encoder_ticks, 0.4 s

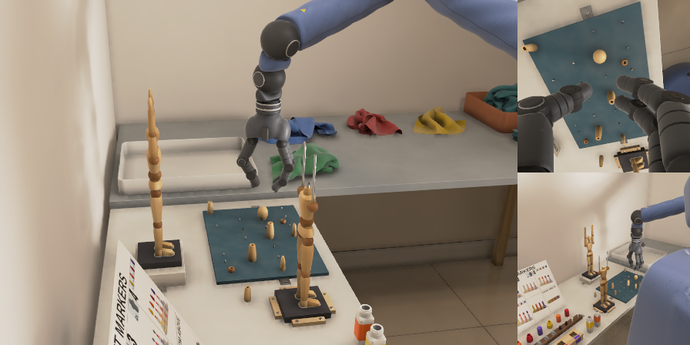R joints 119 37 -127 101 -67 19 -35, 792 -267 128, 0 1 -100, -99 -11 -1, 31, tips 0 -27 177, 15 26 178, -15 26 178. Torso joints 565. Camera 471 1027 709, 23 -89 -39, -97 -26 2
3405,2468,598,3200,1291,2261,1645,31,0,-27,177,15,26,178,-15,26,178,565

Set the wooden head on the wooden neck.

3339,2492,612,3165,1296,2209,1599,31,0,-27,177,15,26,179,-15,26,178,565
